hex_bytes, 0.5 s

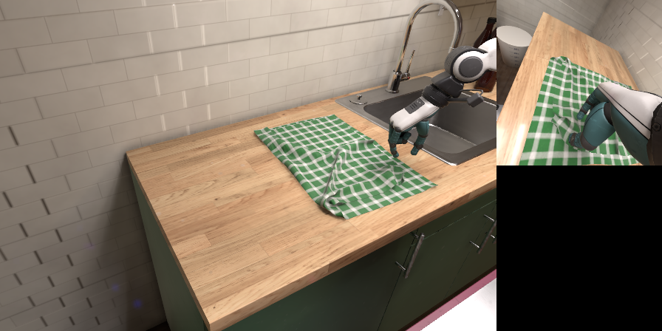R 401 475 738, 14 99 0, -99 14 -2, 17, tips 15 25 125, 15 69 125, 7 43 74, -10 40 66. Camera 555, 0 57 82, 100 0 0

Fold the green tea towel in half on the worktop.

88F7F39656B780576EE637FF8557F28027C27F17F57F87FA8007FE7EF
